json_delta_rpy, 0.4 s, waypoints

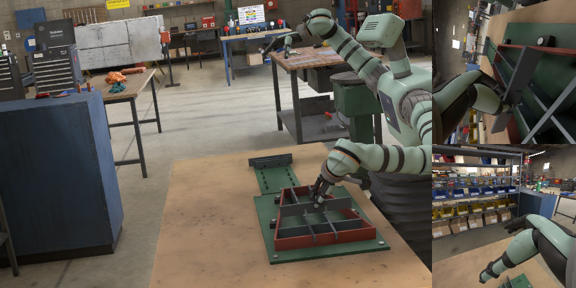R 503 -42 431, 54 51 -67, 75 -66 10, 81, tips 13 -10 103, 18 89 104, 3 90 105. L 458 531 80, 46 0 -89, -7 100 -4, 1, tips 13 -33 104, 18 -47 105, 4 -47 105. Base. Camera 587 1932 646, 8 -96 -25, -99 -5 -13

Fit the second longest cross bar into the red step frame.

{"right": {"position": {"x": -0.4, "y": -1.0, "z": 0.1}, "rotation": {"roll": 0.1, "pitch": -0.1, "yaw": 0.0}}, "left": {"position": {"x": 0.3, "y": -1.7, "z": -2.8}, "grip": 0.00, "thumb": {"thumb_x": 1.6, "thumb_y": -15.2, "thumb_z": -5.8}, "index": {"index_x": -0.8, "index_y": 10.5, "index_z": -4.3}, "middle": {"middle_x": 0.1, "middle_y": 5.7, "middle_z": -2.8}}, "base": {"forward": 0.1, "left": 0.1, "turn_left": 0.0}}
